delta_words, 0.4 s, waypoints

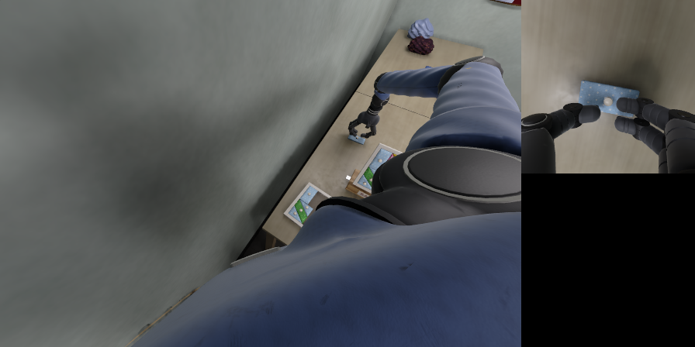R 603 899 838, -1 100 -1, -91 0 42, 20, tips 0 -22 159, 15 21 160, -15 20 160. Base. Head -30 58. Camera 928, 0 85 53, 100 0 0

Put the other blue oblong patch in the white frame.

R down 17 tipaway 0 open 1t500500500i500500500m500499500
